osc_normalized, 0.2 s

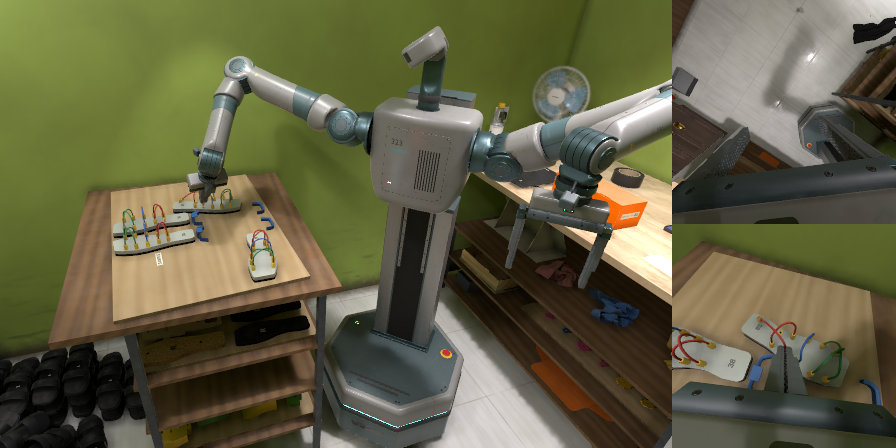R 209 -740 79, -34 -51 -79, -83 56 0, 2. L 472 380 319, 0 0 -100, 0 -100 0, 128. Base. Camera 1315 276 833, -79 -34 -51, -42 91 4

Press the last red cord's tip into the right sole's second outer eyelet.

[-0.003, -0.004, -0.002, 0.000, 0.000, 0.000, 0.99, 0.000, 0.000, 0.000, 0.000, 0.000, 0.000, -1.00, 0.000, 0.000, 0.000]
